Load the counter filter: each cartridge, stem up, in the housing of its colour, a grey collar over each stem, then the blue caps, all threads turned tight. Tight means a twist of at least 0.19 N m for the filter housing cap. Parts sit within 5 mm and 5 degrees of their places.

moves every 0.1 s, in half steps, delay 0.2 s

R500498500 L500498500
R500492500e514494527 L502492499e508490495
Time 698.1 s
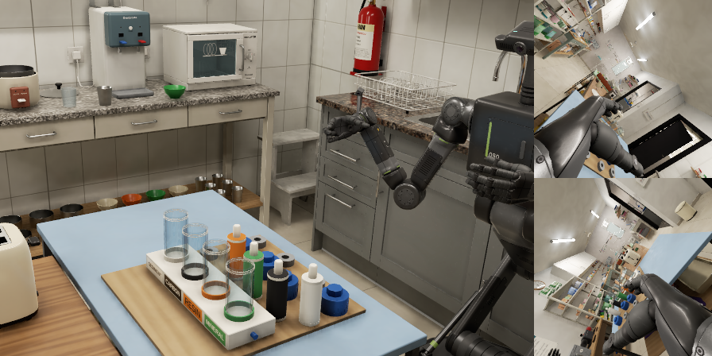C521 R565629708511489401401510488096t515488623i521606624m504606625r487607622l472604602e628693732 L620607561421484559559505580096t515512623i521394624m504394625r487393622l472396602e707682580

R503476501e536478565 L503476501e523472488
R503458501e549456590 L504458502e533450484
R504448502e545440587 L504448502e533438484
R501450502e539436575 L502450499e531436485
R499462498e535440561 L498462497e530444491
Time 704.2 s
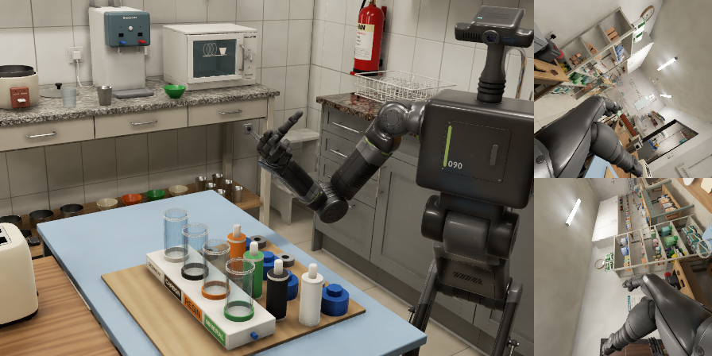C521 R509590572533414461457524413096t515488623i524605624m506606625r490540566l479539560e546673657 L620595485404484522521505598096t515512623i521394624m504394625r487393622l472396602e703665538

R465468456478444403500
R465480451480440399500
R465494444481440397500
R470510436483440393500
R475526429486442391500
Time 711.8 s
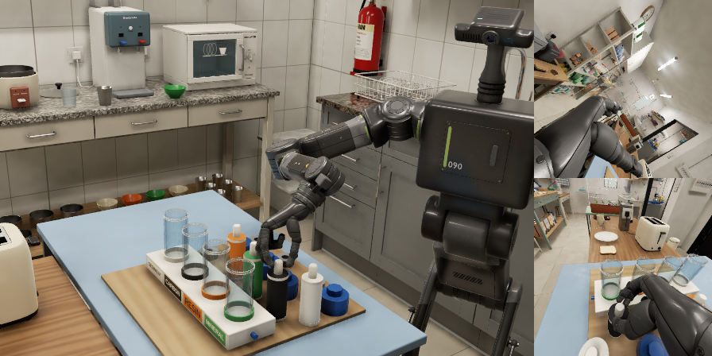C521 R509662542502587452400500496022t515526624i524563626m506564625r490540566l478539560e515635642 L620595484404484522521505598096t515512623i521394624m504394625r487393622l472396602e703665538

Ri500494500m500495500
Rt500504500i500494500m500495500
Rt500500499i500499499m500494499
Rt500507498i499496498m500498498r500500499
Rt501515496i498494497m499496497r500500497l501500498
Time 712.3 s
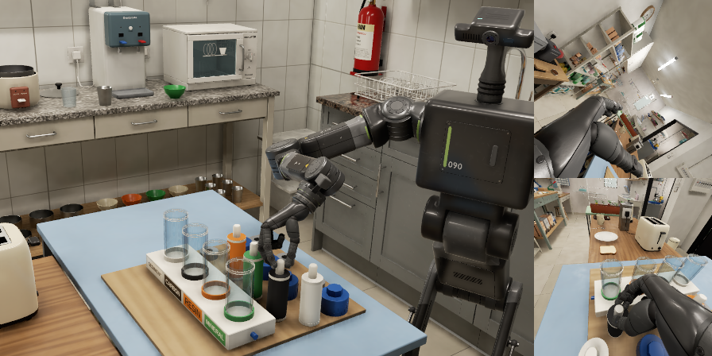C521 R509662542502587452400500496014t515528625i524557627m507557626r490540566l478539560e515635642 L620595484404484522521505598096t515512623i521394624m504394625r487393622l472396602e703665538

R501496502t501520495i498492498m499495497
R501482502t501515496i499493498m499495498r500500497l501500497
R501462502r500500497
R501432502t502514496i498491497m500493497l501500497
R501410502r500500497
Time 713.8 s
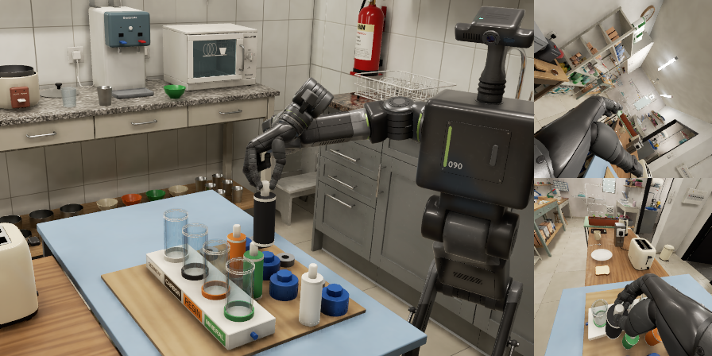C521 R495616550501588452400500496011t515531624i525557626m506557625r490541557l478541552e510616642 L620595484404484522522505598096t515512623i521394624m504394625r487393622l472396602e703665538

R400480559502502503500
R401482557
R411494553
R427510545501500502500
R456524527
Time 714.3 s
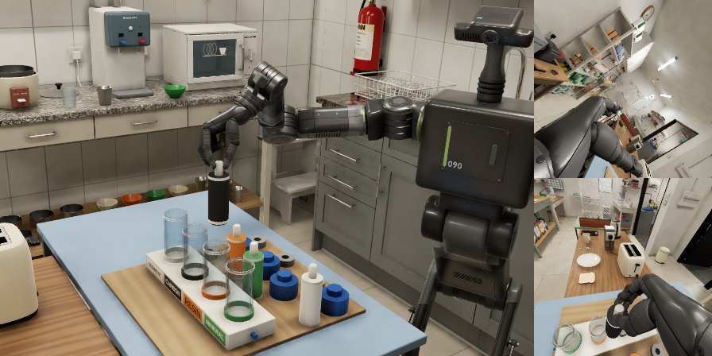C521 R469612565501589454400499497011t515531624i525557626m506557625r490542556l478542551e509613653 L620595484404484522521505598096t515512623i521394624m504394625r487393622l472396602e703665538

R480528513501502502500
R499520503
hold
R504498500i497488495r500501500
hold
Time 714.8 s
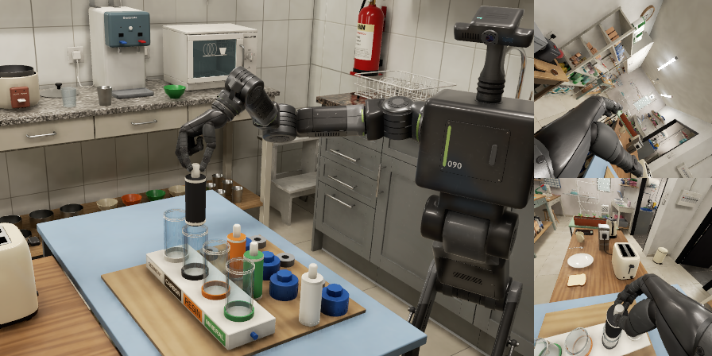C521 R460618570500589455400499498011t515531624i525557626m506557625r490542556l478542551e510614657 L620595485404484522521505598096t515512623i521394624m504394625r487393622l472396602e703665538

hold
hold
hold
R503500501t504518495
R503504501
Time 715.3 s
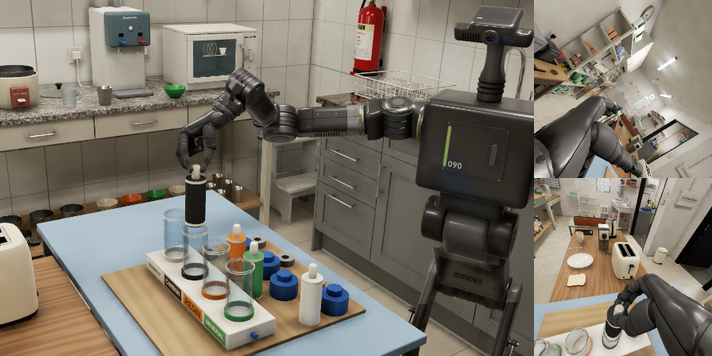C521 R460618569500589455400498498011t515531624i525556626m506557625r490543556l478542551e510614657 L620595485404484522522505598096t515512623i521394624m504394625r487393622l472396602e703665538

R501506502501500502500
R501506502
R503506501
R503508501
R503508501
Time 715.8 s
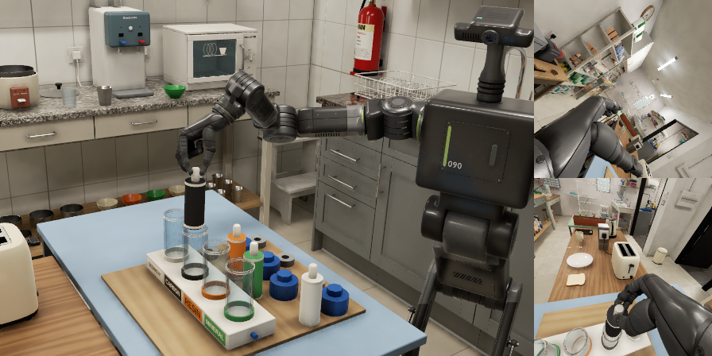C521 R460620569499590455400498498011t515530625i525556626m506557625r490543556l478542551e510615657 L620595485404484522521505598096t515512623i521394624m504394625r487393622l472396602e703665538

R503508501
hold
hold
hold
hold
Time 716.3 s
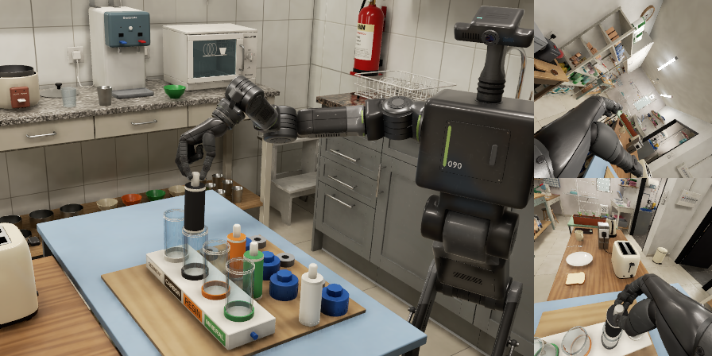C521 R460622569499590455400498498011t515530625i525556626m506557625r490543556l478542551e510616658 L620595485404484522521505598096t515512623i521394624m504394625r487393622l472396602e703665538

hold
hold
R504494500
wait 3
R503516501
R503538501e503504520
R503566501
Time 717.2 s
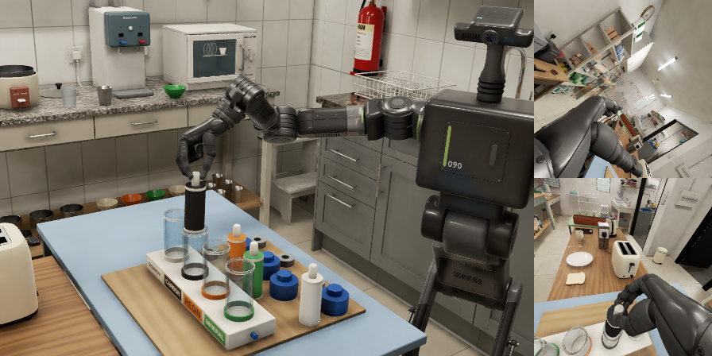C521 R460623569499589455400498498011t515530625i525556626m506557625r490543556l478542551e510616658 L620595484404484522521505598096t515512623i521394624m504394625r487393622l472396602e703665538

R501580502
R504590502
R504582502
R503562501
R503542501
